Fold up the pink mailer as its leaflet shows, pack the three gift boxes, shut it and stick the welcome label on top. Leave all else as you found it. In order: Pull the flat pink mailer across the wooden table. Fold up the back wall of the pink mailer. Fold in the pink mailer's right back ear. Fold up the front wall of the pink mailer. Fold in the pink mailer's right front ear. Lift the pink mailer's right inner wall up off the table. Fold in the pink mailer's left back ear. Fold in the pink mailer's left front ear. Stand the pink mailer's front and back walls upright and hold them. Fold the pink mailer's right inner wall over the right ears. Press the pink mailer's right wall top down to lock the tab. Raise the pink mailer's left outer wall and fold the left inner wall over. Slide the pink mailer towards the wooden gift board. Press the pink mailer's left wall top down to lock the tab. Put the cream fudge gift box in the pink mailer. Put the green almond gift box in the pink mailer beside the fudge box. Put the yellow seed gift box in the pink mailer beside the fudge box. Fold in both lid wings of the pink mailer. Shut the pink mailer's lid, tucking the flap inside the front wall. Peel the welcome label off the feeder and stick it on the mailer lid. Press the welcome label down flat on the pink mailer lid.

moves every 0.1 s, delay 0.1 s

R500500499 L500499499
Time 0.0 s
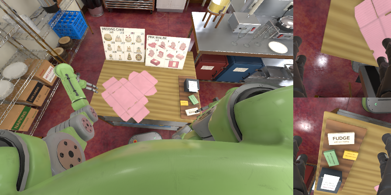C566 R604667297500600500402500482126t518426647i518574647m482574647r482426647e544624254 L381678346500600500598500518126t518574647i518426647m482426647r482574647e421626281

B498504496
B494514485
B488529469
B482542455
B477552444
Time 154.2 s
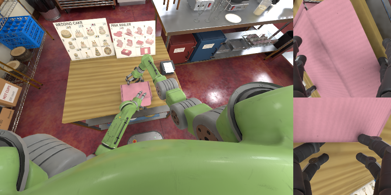C566 R469688371445582483429444457051t518467647i518534647m482533647r482467647e532612308 L490689326525582552465557426126t518574647i518426647m482426647r482576646e449628220

R503499494i500497499 L503501501r500493502
R502497493 L502500509497501501500
R502495492 L502497516494503503500
R502494493i500499500 L503490517494506504500r500494503
R502495492i500501501 L505483514494509504500
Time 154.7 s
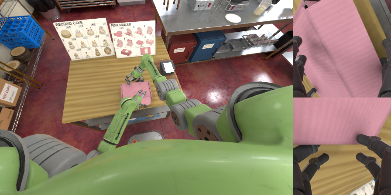C566 R469687370445582484429444457053t518462647i518531646m482533647r482467647e532613307 L490688329523585547462552424126t518574647i518426647m482426647r482579644e451628224

R502493492t501506499i500502501 L506479509494512503500r500488505
R503493492t501504499i500499500m500498499r500502499 L506478505495513503500r500487506
R503493492t501509498i500490498m500489498r500511498 L506478503497513503500r500487505
R502493493t501515497i500482496m500482496r500518496 L505480505498512503500r500488505
Rt500519496i500479494m500479494r500520494 L504485510499511502500i500503501r500489504
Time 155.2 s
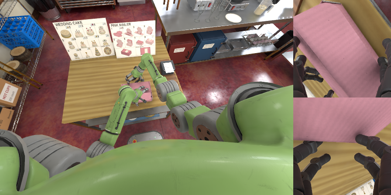C566 R470684369445582484429444457048t518463647i518527645m482527645r482473646e532613305 L491678333527590535446544428126t518574647i518423645m482426647r482575646e455625233

Rt500514498i500491498m500492498r500508498 L503491514498510502500i500504502
Rt500506499i500502501m500504501r500497501 L504499511495508505500i500505502
Rt501501500i500508503m500510503r500490503 L506506507491506509500i500506503
Rt501499500i500510503m500511503r500489503 L507509502490505511500i500509504r500494502
Rt500497501i500510503m500509502r500491502 L506510499490504512500i500513506r500495501
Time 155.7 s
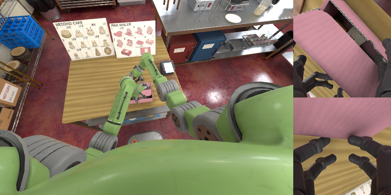C566 R470683370445582484429444457028t518474645i518518643m482520644r482480644e533613306 L493676338525594525436535432126t518574647i518417642m482426647r482571648e458623245

Rt500497501i500509502m500506501r500494501 L504511493492499510500i500516507r500496501
Rt500497501i500506501m500505501r500495501 L503510489494493507500i500516506
Rt500495501i500507501m500507501r500493501 L501513490495493506500i500513505r500498501
Rt500494501m500505501 L500518494495495505500i500513504r500502499
Rt500494501 L499520498496495504500r500505498
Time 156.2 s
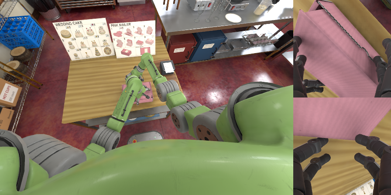C566 R469684369445582484429444457046t518469646i518530646m482531646r482469646e532613305 L493681334514598516438521425126t518574647i518427647m482426647r482568649e460622249

Rt500498500 L500518499497495504500r500505498
L500512498i500504502
Rt500502500 L501504499499499501500i500503501
Li500502501
Rt500501500 Li500501501
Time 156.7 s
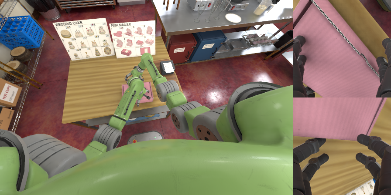C566 R469684369445582484429444457051t518466647i518532647m482532647r482467647e532613305 L493687334510599514441517421126t518574647i518431648m482426647r482573647e462622251

R502495497 L501499498i500500501r500501500
R501478504 L500482491i500499500e497498502
R504460510500502501500t500503500i500497500m500497500r500503500e488477520 L498465485t500497500i500501499m500503500r500497500e494495495
R520453509501508502500t500509500i500492500m500491500r500508500 L484462489502504498500t500495500i500501498m500505500r500495500
R539460503500515503500t500512500i500488500m500488500r500512500 L467471495503509495500t500495500m500505500
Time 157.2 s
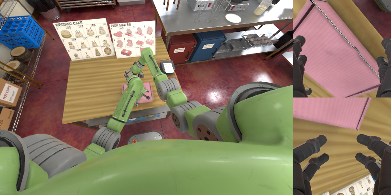C566 R470673373444582485428444459047t518469647i518531647m482531647r482468647e532611306 L491678330511599514441517421125t518572647i518431648m482428647r482572647e461622247

R553473501500524504500t500512500i500488500m500489500r500512500 L457481503505514491500t500496500i500502499m500504500r500496500
R559485503500531506500t500505498i500493498m500493498r500507498 L455489511508518488500t500497500i500503500m500504500r500496500
R561496503499534507500t500515494i500480492m500479492r500521492 L455496516509521486500t500497500i500504500m500504500r500496500
R561502504499535507500t500501500i500499500m500499500r500501500 L458500520510523486500t500497500i500504500m500504500r500496500
R559506505499535506500t500507498i500491497m500491497r500509497 L461504521510523486500t500497500m500504500r500496500
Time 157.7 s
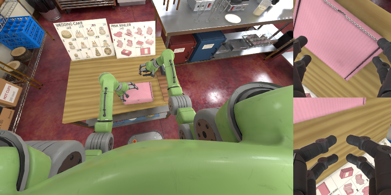C566 R497662377438576516422437497008t518487643i518511643m482510643r482489643e547620289 L468671337536591518426540446114t518565647i518436647m482436647r482565647e454622245

R558508505500535506500t500494503i500507504m500508504r500493504 L463506522510523485500t500497500i500503500m500504500r500496500
R557509504500536506500t500496502i500506503 L464507521510523485500t500497500i500503500m500504500r500496500
R556510503500536506500 L468506519510521487500t500497500i500503500m500504500r500496500
R556512503500536506500 L481502510507513492500t500497500i500503500m500504500r500496500
R555514504501536506500 L495500501t500497500i500503500m500504500r500496500
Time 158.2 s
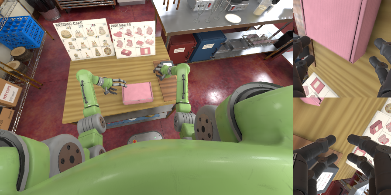C566 R524665379450571550440430539018t518483646i518517646m482517647r482483646e553627268 L451673348564576512426565484105t518561647i518440647m482441647r482559647e442621264

R556518505501536506500 Lt500497500i500503500m500504500r500496500
R555523506500535506500 L504500497500500501500t500497500i500503500m500504500r500496500
R548535508500531505500 Lt500497500i500503500m500504500r500496500
R537541510500525503500 Lt500497500i500504500m500504500r500496500
R521530506500514501500 Lt500497500m500504500r500496500
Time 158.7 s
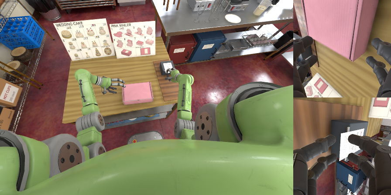C566 R553676384481567572482426564020t518483646i518518647m482518647r482483647e553631260 L449673349566574511427567488096t518556647i518444647m482447647r482553647e440620267

R508512501500505500500 Lt500497500i500504500m500504500r500496500
Lt500497500i500504500m500505500r500496500
Lt500497500i500504500m500505500r500496500
Lt500496500i500504500m500505500r500496500
Lt500496500i500504500m500505500r500495500
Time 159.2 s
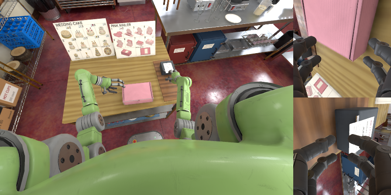C566 R558683385490567574491425566020t518483647i518518647m482518647r482483647e553632260 L449673348566574511427567488084t518551647i518450647m482454647r482547647e441620266

R503503499 L501500498t500496500i500504500m500505500r500495500
R504503499 Lt500497500i500504500m500505500r500495500
Lt500497500i500504500m500505500r500495500
Lt500497500i500504500m500505500r500495500
L502500497t500496500i500505500m500505500r500495500
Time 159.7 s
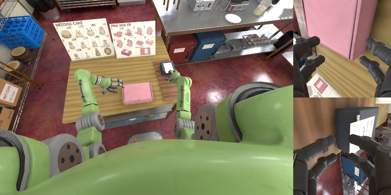C566 R558683385490567574491425566020t518483647i518518647m482518647r482483647e554632260 L449673349566574511427567488073t518545647i518456647m482462647r482540647e441620266

Lt500496500i500505500m500505500r500495500
Lt500495500i500505500m500505500r500495500
Lt500495500i500505500m500505500r500495500
Lt500495500i500505500m500505500r500495500
Lt500495500i500505500m500505500r500495500
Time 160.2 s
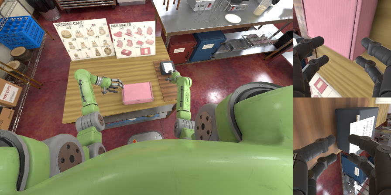C566 R558683385490567574491425566020t518483647i518518647m482518647r482483647e554632261 L449673349566574511427567488060t518539647i518462647m482468647r482533647e441620267

Lt500495500i500505500m500505500r500494500
Lt500494500i500505500m500506500r500494500
Lt500494500i500506500m500506500r500494500
Lt500494500i500506500m500506500r500494500
Lt500494500i500506500m500506500r500494500
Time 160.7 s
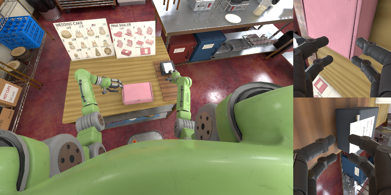C566 R558683385490567574491425566020t518483647i518518647m482518647r482483647e554632261 L449673349566574511427567488042t518529647i518471647m482477647r482524647e441620267

Lt500494500i500506500m500506500r500494500
Lt500494500i500506500m500506500r500494500
Lt500494500i500506500m500506500r500494500
Lt500494500i500506500m500506500r500494500
Lt500494500i500506500m500506500r500494500
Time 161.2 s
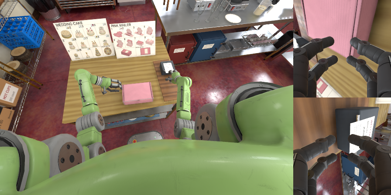C566 R558683385490567574491425566020t518483647i518518647m482518647r482483647e554632261 L449673348566574511427567488025t518520647i518479647m482485647r482516647e441620267

Lt500494500i500506500m500506500r500494500
Lt500494500i500506500m500506500r500494500
Lt500494500i500506500m500506500r500494500
Lt500494499i500506499r500495499
R502503504 Lt500494499i500506499m500503499r500496499
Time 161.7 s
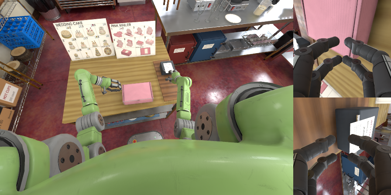C566 R558683385490567574491425566020t518483647i518518647m482518647r482483647e554632261 L449673349566574511427567488005t518510647i518489647m482493648r482507648e441620267

R501504513 Lt500495500i500506500
R501505520 Lt500500499i500501499m500504498
R500504522 Lt500492496i500513494m500515493r500484493
R500501517t500505500i500495500m500495500r500505500 Lt500496498i500506497m500508497r500492497
R501500509 Lt500494498i500509496m500511495r500488495
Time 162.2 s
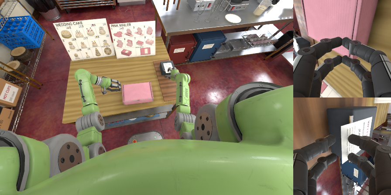C566 R557684394490567574491425566019t518483647i518518647m482518647r482483647e555631268 L449673348566574511427567488000t518505646i518494646m482494647r482506647e441620266

R502499502t500505500i500495500m500494500r500505500 Lt500497499i500504498m500507497r500493497
Rt500505500i500495500m500494500r500505500 Lm500506497
Rt500505500i500495500m500494500r500505500 Lr500494497
Rt500505500i500495500m500494500r500505500
Rt500505500i500494500m500494500r500506500 Lt500498499
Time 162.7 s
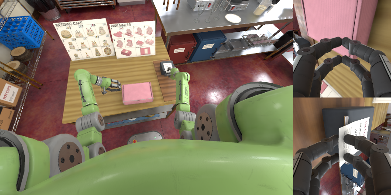C566 R557684395490567574491425566004t518491647i518511647m482510647r482490647e555631271 L449673348566574511427567488000t518505646i518493646m482494647r482506647e440620266

R502502499t500502499i500495498m500494498r500504498 Lm500506497
Rt500507496i500488494m500487493r500512494 Lr500494497
R500491501496500500500t500512493i500481489m500480488r500518489
R498471502490500499500t500512493m500479488r500520489 Lm500505497r500495497
R493456500486500498500t500510495i500482490m500480489r500518491
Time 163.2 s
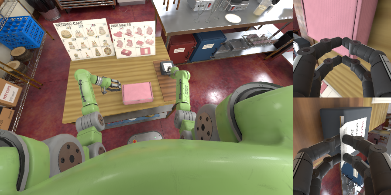C566 R557682396490568573491426567000t518494645i518507646m482507647r482494646e555630272 L449673348566574511427567488000t518506646i518493646m482494647r482506647e440620267

R488450495486500498500r500515493
R480454489486500498500 Lm500505498r500495498
R474462483488501499500 Li500504499
R468470477490501499500
R465478473492500499500
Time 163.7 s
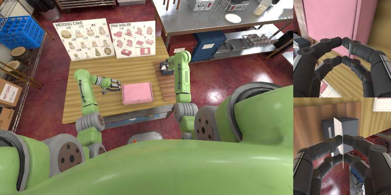C566 R546658391493584554489446583000t518496645i518507646m482506646r482495645e553620278 L449673348566574511427567488000t518506646i518493646m482494646r482506646e440620266

R463485471494500500500 Li500504498
R462492469496500500500
R461497467 Lm500504498r500496498
R461500466
R462502466
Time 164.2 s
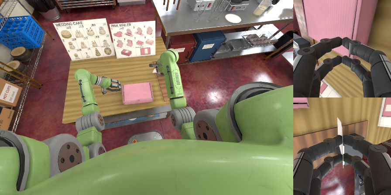C566 R525652376495588548489452587000t518496645i518507646m482506646r482495645e548617271 L449673348566574511427567488000t518506646i518493646m482494646r482506646e441620266

R462504466500500501500r500514494
R462506466501501501500
R463508466502501501500
R463510467504500501500
R463513467507500502500
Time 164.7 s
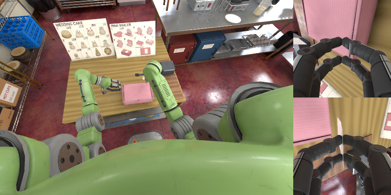C566 R505654361495587549490450586000t518496645i518507646m482506646r482495645e547618260 L449673349566574511427567488000t518506646i518493646m482494646r482506646e441620267

R468519469512500502500
R475526473517500503500
R484523481516499503500
R494513490509499502500
hold
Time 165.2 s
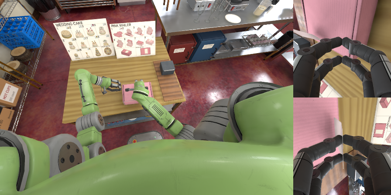C566 R488663348492572569492431572000t518496645i518507646m482506646r482495645e553624249 L449673349566574511427567488000t518506646i518493646m482494646r482506646e441620267

hold
hold
R504508493502500501500 Li500503498
R505516487504500501500 L505500498r500497498
R505520484505500501500 L522500503502501500500m500503498
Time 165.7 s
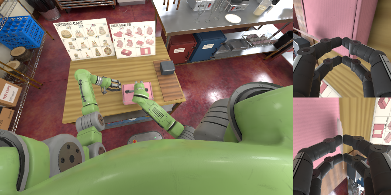C566 R489665346492570571492429570000t518496645i518507646m482506646r482495645e555624247 L449673349566574511427567488000t518506646i518493646m482494646r482506646e441620267

R504521485505500501500 L541501508503503499500t500498499
R504523485504500500500t500508496i500482490m500480489 L550502510503503499500
R504523487503500500500 L550503510502502499500i500504499
R503523490502500501500 L550505509502502499500
R502522492 L549508507502502499500
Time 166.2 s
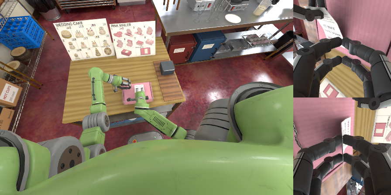C566 R489676339491565576493424565000t518495645i518507646m482506646r482495645e560627243 L470674354568573511428569494000t518506646i518492646m482493646r482507646e446622268

R502514495 L544516504
R502506497 L536525501
L521526499
Rt500506497i500486493m500484492r500510495 L508522498
R502500498t500502499i500495498m500494498r500504499 L501513498
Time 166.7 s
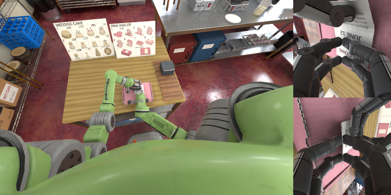C566 R489681338491565576493424564000t518495645i518506646m482506646r482495645e561628243 L488683356569572511428569496000t518505646i518492646m482493646r482505645e452624270

R502499498t500499500i500501500m500501500r500499500 Lt500489494i500520489m500521489r500483490
R502498498t500499500i500501500m500501500r500499500 Lt500480487i500535477m500537476r500470479
R502497499t500501500i500500499m500499500r500501500 Lt500475482i500542468m500544467r500464471
R502497498t500501500i500501500m500500499r500500499 Lr500465472
R502498498t500499499i500502500m500502499r500499499 Lm500544467
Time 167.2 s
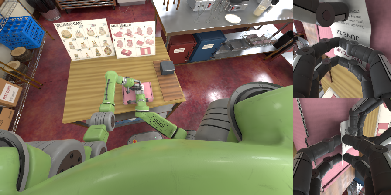C566 R489680338491565576493424564000t518493646i518508646m482508647r482493646e561628244 L488684357568572512428569496000t518501643i518492646m482491646r482500643e453625270

R502498498t500491499i500508500m500509499r500491499 Lt500477484m500545467r500466473
R502498497t500495500i500502501m500503501r500496500
R502497497t500492500i500506501m500507501r500492500 Lr500465473
R502497496t500493500i500505501r500493500
R503498496t501488499i500510500m500510500r500487499 Li500543468m500547465
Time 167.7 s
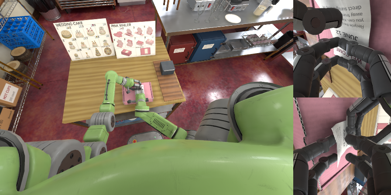C566 R489679338491564576493424564016t518483646i518514647m482514647r482484646e562628243 L488684356568572512428569496000t518500643i518491646m482491647r482498642e453625270

R503498496t501494500i500504500m500504500r500493500 L502506496
R502498497t500491500i500507500m500507500r500490500
R502499497t500493500i500507500m500506500r500491500
R502499497t500492499i500508500m500507500r500491499
R502498496t500498500i500506500m500506500r500492499
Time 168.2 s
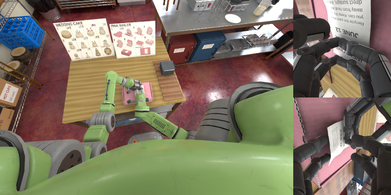C566 R489677338491564576493423564040t519469646i518525647m482524647r482470647e562627243 L488685356568572512428569496000t518500643i518492646m482490648r482497643e453625270

R503498496t500501501i500505500m500505500r500493499
R503499496t500500501i500505500m500506500r500491499
R503499496i500504500r500495499
R502498498r500502500 Li500542469r500467473
R502499497r500505501
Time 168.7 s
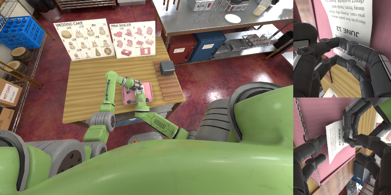C566 R489676337491565576493424564049t519467647i518532647m482532647r482461646e563627243 L488685357568572512428569496000t518501643i518492646m482490648r482497643e452625270

R503501494r500505501
R504501488496500499500
R504500484493500499500
R503500487
R502501495498500500500
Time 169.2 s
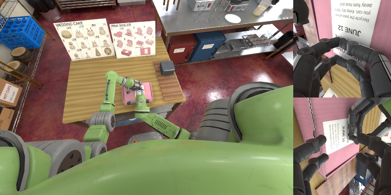C566 R490675332491569572493428569050t519467647i518533647m482533647r482467647e564626242 L488685357568572512428569496000t518501643i518492646m482490648r482497643e452625270

R502502499
hold
R504501499499498499500t500503500i500497500m500497500r500503500 Lt500479486i500539472m500545467r500470476
R512501502492489495500t500509500i500491500m500491500r500509500 Lt500485490i500531480m500537476r500478484
R520500506485479492500t500512500i500488500m500488500r500512500 Lt500491495i500522488m500529485r500486491
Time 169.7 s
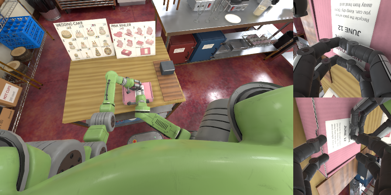C566 R491675331491571569489430571047t519469647i518531647m482531647r482468647e565625242 L488685357568572512428569496000t518501643i518492646m482490648r482497643e453625270

R523499509484472491500t500513500i500487500m500488500r500512500 Lt500498498i500513494m500519491r500496496
R523500510485470492500t500506500i500495500m500495500r500506500 Lt500488492i500526484m500533480r500482487
R524502512487468493500t500505498i500492498m500492498r500508498 Lt500477484i500539471m500545465r500469474
R523504516489467496500t500503500i500497500m500498500r500503500 Lt500475483i500540469m500547463r500467473
R523507520494466501500t500502499i500497499m500498499r500502499 Lm500547464
